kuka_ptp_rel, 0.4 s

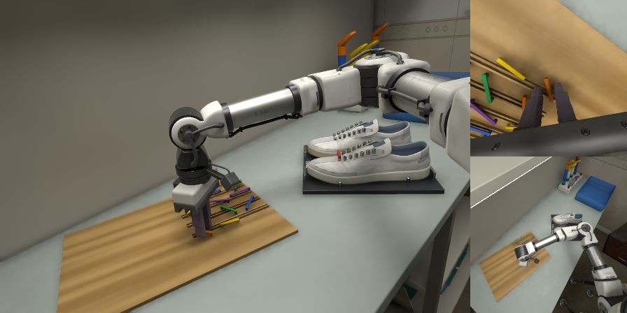R joints 51 90 -95 110 -94 83 -148, 721 36 831, 6 3 -100, -46 89 0, 19. Torso joints 607. Base. Camera 261 297 1212, 71 -58 -40, -67 -72 -14

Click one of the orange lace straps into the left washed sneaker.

PTP_REL {A1 -0.05, A2 -0.07, A3 -0.12, A4 -0.08, A5 -0.10, A6 -0.08, A7 -0.02}
GRIP(0.3)
